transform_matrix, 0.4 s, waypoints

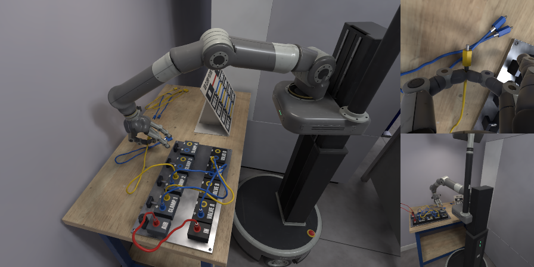R 733 72 59, -16 -13 -98, -98 -5 17, 0, tips 0 -14 159, 30 98 175, 0 7 161, -30 94 176. Base. Camera 430 793 747, 6 -76 -65, -100 -6 -2
matrix: 0.076 -0.983 -0.164 0.733 -0.990 -0.055 -0.131 0.072 0.120 0.173 -0.978 0.059; gripper: 0.000; thumb: 0.000 -0.014 0.159; index: 0.030 0.098 0.175; middle: 0.000 0.007 0.161; ring: -0.030 0.094 0.176
base: 0.000 0.000 0.000

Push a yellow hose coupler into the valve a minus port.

matrix: 0.075 -0.984 -0.164 0.697 -0.990 -0.054 -0.130 0.093 0.119 0.172 -0.978 0.099; thumb: 0.000 -0.003 0.152; index: 0.030 0.096 0.176; middle: 0.000 -0.009 0.150
